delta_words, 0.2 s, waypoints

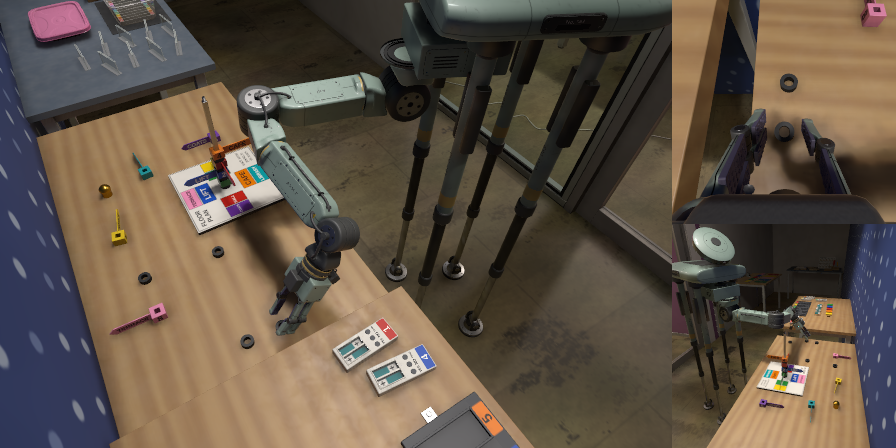R -116 897 499, -49 82 -30, -51 0 86, 45. Base. Camera 944, 0 76 65, 100 0 0

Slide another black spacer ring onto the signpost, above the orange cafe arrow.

R down 14 B500500500
